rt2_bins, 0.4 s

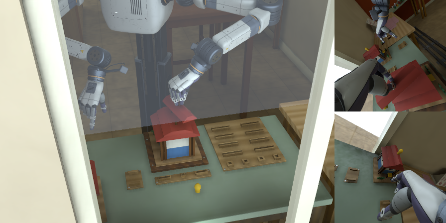R 558 25 200, 0 0 -100, 100 0 0, 66, tips 15 -9 124, 15 100 125, 6 43 74, -10 40 66, -21 39 59. L 440 301 241, 3 -2 -100, -56 82 -3, 0, tips 16 -37 125, 16 -55 126, 6 -45 63, -10 -43 56, -22 -42 51. Base. Camera 1617 663 1066, -77 -27 -57, -30 95 -4

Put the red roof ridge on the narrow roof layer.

0 128 128 128 128 128 128 81 128 128 128 128 128 128 128 128 128 128 128 128 128 128 128 125 116 108 128 128 104 255 127 128 128 128 128 128 128 128 128 128 128 128 128 128 128 128 128 128
